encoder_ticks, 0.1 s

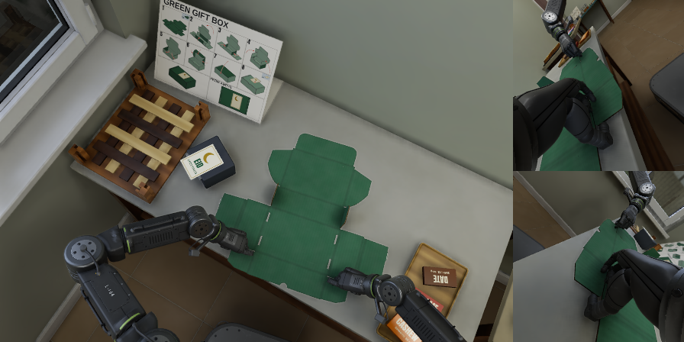R joints 71 68 -96 117 108 -42 -55, 392 -170 0, 1 9 -100, 5 99 9, 29, tips 13 11 91, 13 67 92, 5 37 63, -8 34 56, -18 33 50. L joints 67 65 -89 115 106 -45 -54, 398 157 0, 0 -9 -100, -1 100 -9, 28, tips 13 -12 90, 13 -68 91, 5 -37 62, -8 -34 56, -18 -33 50. Torso joints 610. Base. Camera 154 18 1316, 36 12 -93, 31 -95 0
2860,2819,960,3377,3276,1569,1419,29,13,11,91,13,67,92,5,37,63,-8,34,56,-18,33,50,2807,2784,1031,3358,3253,1533,1430,28,13,-12,90,13,-68,91,5,-37,62,-8,-34,56,-18,-33,50,610,0,0,2048

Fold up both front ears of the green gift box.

2859,2807,957,3379,3262,1577,1437,28,13,11,91,13,68,91,6,37,62,-8,33,55,-18,33,50,2808,2772,1029,3359,3240,1538,1448,28,13,-11,90,13,-67,91,5,-37,62,-9,-34,56,-18,-33,50,609,0,0,2048
